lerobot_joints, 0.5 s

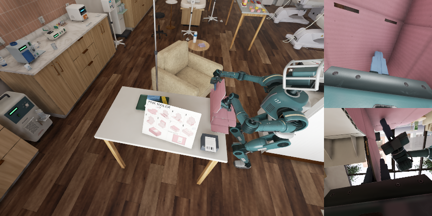R joints 57 44 -44 82 -44 69 -75, 528 -126 990, 2 99 -17, -99 0 -12, 12. L joints 93 19 -95 101 -113 82 -6, 500 16 866, 42 -1 -91, 91 -1 42, 0. Torso joints 288. Base. Camera 826 972 1929, 13 -63 -76, -98 -20 0
{"right_j1.pos": 57.2, "right_j2.pos": 44.2, "right_j3.pos": -44.3, "right_j4.pos": 81.7, "right_j5.pos": -44.2, "right_j6.pos": 68.8, "right_j7.pos": -75.3, "right_grip.pos": 11, "left_j1.pos": 92.6, "left_j2.pos": 18.9, "left_j3.pos": -94.6, "left_j4.pos": 100.7, "left_j5.pos": -113.1, "left_j6.pos": 82.4, "left_j7.pos": -6.5, "left_grip.pos": 0, "t1.pos": 287.6, "forward.pos": 0.0, "left.pos": 0.0, "turn_left.pos": 0.0}

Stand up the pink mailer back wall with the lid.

{"right_j1.pos": 56.9, "right_j2.pos": 44.2, "right_j3.pos": -44.0, "right_j4.pos": 82.0, "right_j5.pos": -44.5, "right_j6.pos": 68.8, "right_j7.pos": -76.7, "right_grip.pos": 0, "left_j1.pos": 91.7, "left_j2.pos": 18.7, "left_j3.pos": -95.3, "left_j4.pos": 100.1, "left_j5.pos": -113.4, "left_j6.pos": 81.7, "left_j7.pos": -6.6, "left_grip.pos": 0, "t1.pos": 286.9, "forward.pos": 0.1, "left.pos": 0.0, "turn_left.pos": 0.0}
